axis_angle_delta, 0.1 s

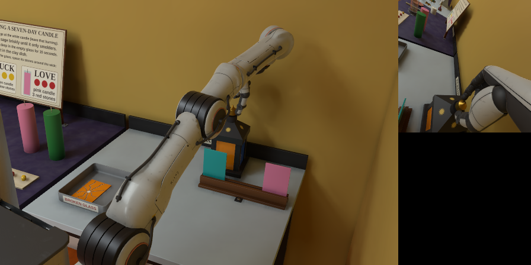R 788 101 1102, -1 1 -100, 34 94 1, 17, tips 21 40 176, 22 94 178, 9 62 105, -14 57 94, -31 56 84. Base. Camera -410 -451 1667, 77 44 -45, 51 -86 4

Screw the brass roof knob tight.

position: 0.0 0.0 0.0; rotation: 0.05 0.99 -0.16 0.1; thumb: -0.1 0.1 0.0; index: 0.0 -0.1 0.0; middle: 0.0 0.0 0.0; ring: 0.0 0.0 0.0; little: 0.1 0.0 0.0
base: 0.0 0.0 0.0
